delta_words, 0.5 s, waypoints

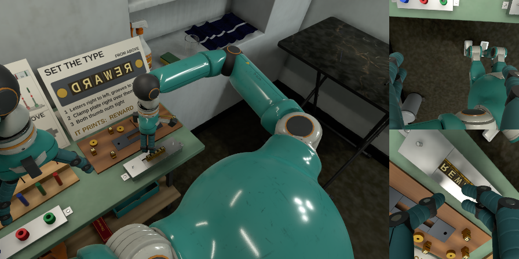R -72 707 525, 2 100 -4, -7 -3 -100, 21, tips 0 -21 146, 12 18 146, -12 17 146. L -217 459 227, 0 100 0, 76 0 65, 126, tips 0 75 145, 12 -74 147, -12 -74 147. Base. Camera 1540, 8 76 64, 99 -10 0

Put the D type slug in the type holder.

R right 39 up 2 away 92 tipaway 1 cw 61 close 3t500502500i500500500m500500500 L right 1 away 1 tipaway 0 B500500500
